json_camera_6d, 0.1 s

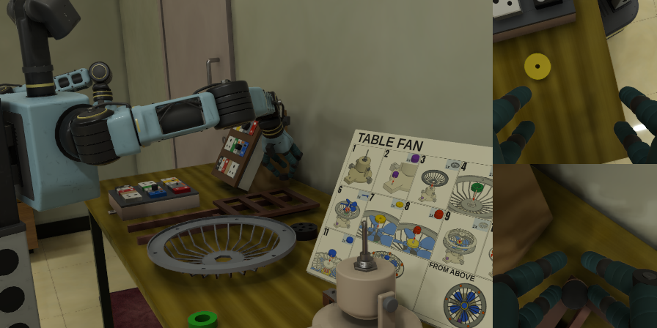R 112 14 1636, 29 74 60, 87 6 -49, 11, tips 19 -14 129, 19 13 129, -19 19 131, -19 -20 131. L -430 -61 1789, 10 99 -3, -99 10 -14, 78, tips 19 47 131, 19 -47 131, -19 -47 131, -19 47 131. Base. Camera 481, -6 -97 -23
{"right": {"position": [0.112, 0.014, 1.636], "rotation": [0.399, -0.665, 0.632, 0.870, 0.055, -0.490], "gripper": 0.011, "thumb": [0.019, -0.014, 0.129], "index": [0.019, 0.013, 0.129], "middle": [-0.019, 0.019, 0.131], "ring": [-0.019, -0.020, 0.131]}, "left": {"position": [-0.430, -0.061, 1.789], "rotation": [0.134, -0.043, -0.990, -0.986, 0.096, -0.138], "gripper": 0.078, "thumb": [0.019, 0.047, 0.131], "index": [0.019, -0.047, 0.131], "middle": [-0.019, -0.047, 0.131], "ring": [-0.019, 0.047, 0.131]}, "base": [0.000, 0.000, 0.000]}

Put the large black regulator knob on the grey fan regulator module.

{"right": {"position": [0.037, 0.004, 1.615], "rotation": [0.145, -0.668, 0.730, 0.979, -0.012, -0.205], "gripper": 0.011, "thumb": [0.019, -0.014, 0.129], "index": [0.019, 0.013, 0.129], "middle": [-0.019, 0.012, 0.129], "ring": [-0.019, -0.012, 0.129]}, "left": {"position": [-0.429, -0.061, 1.789], "rotation": [0.134, -0.042, -0.990, -0.986, 0.096, -0.138], "gripper": 0.078, "thumb": [0.019, 0.047, 0.131], "index": [0.019, -0.047, 0.131], "middle": [-0.019, -0.047, 0.131], "ring": [-0.019, 0.046, 0.131]}, "base": [0.000, 0.000, 0.000]}
